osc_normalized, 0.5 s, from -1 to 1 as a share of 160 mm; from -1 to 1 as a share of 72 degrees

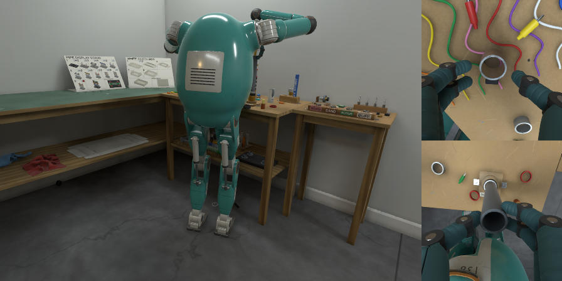R 312 -150 1081, 3 -4 -100, -21 -98 3, 23, tips 0 -19 144, 12 20 146, -12 21 146. L 481 192 850, 0 1 -100, 67 -74 0, 50, tips 0 34 146, 12 -33 147, -12 -33 147. Base. Camera -1320 -392 1074, 90 28 -32, 31 -95 3

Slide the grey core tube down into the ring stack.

[-0.003, -0.004, -0.044, 0.000, 0.000, 0.000, 0.88, 0.000, 0.000, 0.000, 0.000, 0.000, 0.000, 0.000, 0.000, 0.000, 0.000, 0.000, 0.000, 0.000, 0.000, 0.000, 0.19, 0.000, 0.000, 0.000, 0.000, 0.000, 0.000, 0.000, 0.000, 0.000, 0.000, 0.000, 0.000]
